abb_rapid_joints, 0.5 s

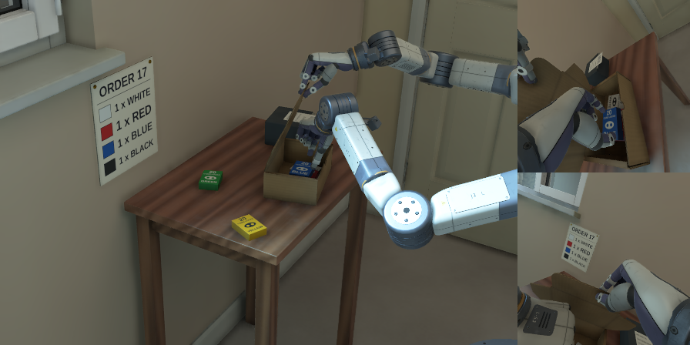R joints 77 39 -59 107 34 -68 69, 669 -107 249, 48 30 -82, 87 -7 48, 0, tips 16 40 124, 17 52 126, 6 45 62, -10 43 55, -22 41 51. L joints 67 14 -54 83 63 -70 -21, 631 -48 97, 25 -1 -97, -30 95 -8, 28, tips 15 -16 125, 15 -75 126, 6 -44 74, -10 -40 65, -22 -39 59. Torso joints 556. Base. Camera 415 1551 927, 19 -86 -48, -97 -23 2
T_ROB_R: MoveAbsJ [76.8,39.1,-59.0,106.6,34.4,-67.8,69.0], vmax, fine, tool0;
T_ROB_R: g_MoveTo 0.0;
T_ROB_R: Set_thumb [15.8,39.9,124.3];
T_ROB_R: Set_index [16.5,51.7,125.7];
T_ROB_R: Set_middle [6.5,45.4,62.4];
T_ROB_R: Set_ring [-10.2,43.4,55.5];
T_ROB_R: Set_little [-21.9,41.4,50.8];
T_ROB_L: MoveAbsJ [67.3,14.0,-54.5,82.6,62.6,-70.4,-20.8], vmax, fine, tool0;
T_ROB_L: g_MoveTo 27.7;
T_ROB_L: Set_thumb [15.1,-16.5,124.6];
T_ROB_L: Set_index [14.8,-74.6,125.6];
T_ROB_L: Set_middle [6.2,-43.7,74.1];
T_ROB_L: Set_ring [-9.8,-39.9,65.5];
T_ROB_L: Set_little [-21.5,-38.6,59.1];
Set_torso [555.8];
Set_base [0.0,0.0,0.0];

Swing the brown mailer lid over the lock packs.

T_ROB_R: g_MoveTo 0.3;
T_ROB_R: Set_thumb [18.6,61.3,115.1];
T_ROB_R: Set_index [21.1,28.3,115.2];
T_ROB_R: Set_middle [6.5,45.4,62.3];
T_ROB_R: Set_ring [-10.5,42.9,55.7];
T_ROB_R: Set_little [-21.3,41.0,51.1];
T_ROB_L: MoveAbsJ [63.3,15.6,-51.6,89.8,54.1,-72.4,5.2], vmax, fine, tool0;
T_ROB_L: g_MoveTo 11.6;
T_ROB_L: Set_thumb [15.0,-27.1,124.1];
T_ROB_L: Set_index [15.7,-58.4,124.3];
T_ROB_L: Set_middle [6.2,-43.8,73.9];
T_ROB_L: Set_ring [-9.9,-39.9,65.7];
T_ROB_L: Set_little [-21.1,-38.9,59.1];
